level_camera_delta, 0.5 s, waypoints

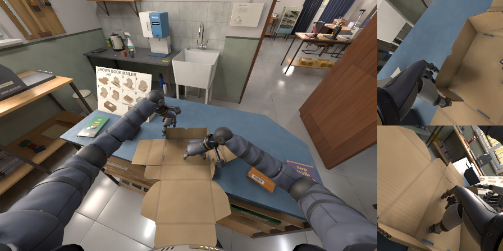R 27 573 327, -1 99 15, -100 -1 -1, 58, tips 14 -4 124, 14 94 126, 6 43 70, -10 41 62, -21 40 56. L -108 517 468, -15 94 -30, -45 -34 -83, 57, tips 15 2 125, 15 -96 125, 6 -44 74, -9 -41 66, -21 -39 59. Base. Head 0 46. Camera 589, 0 72 70, 100 0 0

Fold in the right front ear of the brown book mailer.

R502516501498500498485t501510501i501495501m500500498r500500499l500500499 L488491469493527506499t500500500m500500500r500500500l500500500 B500500500
